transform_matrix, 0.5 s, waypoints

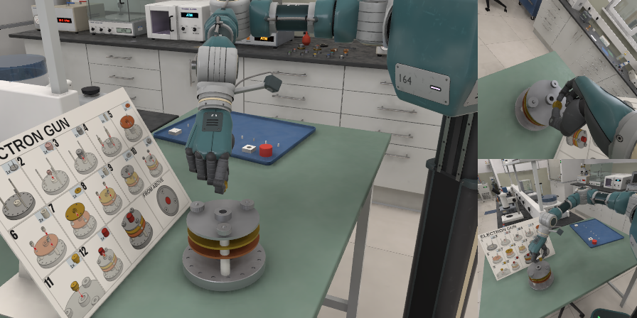R 519 -20 145, 0 1 -100, 53 85 0, 7, tips 18 31 106, 18 61 108, 6 45 63, -10 43 56, -22 41 51. Base. Camera 805 635 523, -40 -82 -41, -90 44 -1
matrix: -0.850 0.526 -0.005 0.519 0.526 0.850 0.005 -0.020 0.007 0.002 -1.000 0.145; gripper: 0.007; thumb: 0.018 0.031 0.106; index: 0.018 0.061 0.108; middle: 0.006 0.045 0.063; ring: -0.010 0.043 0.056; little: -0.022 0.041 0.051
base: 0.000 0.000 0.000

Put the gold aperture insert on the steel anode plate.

matrix: -0.841 0.541 -0.002 0.530 0.541 0.841 0.014 0.004 0.009 0.010 -1.000 0.131; gripper: 0.000; thumb: 0.017 0.032 0.105; index: 0.019 0.056 0.106; middle: 0.006 0.044 0.064; ring: -0.010 0.043 0.057; little: -0.021 0.041 0.052
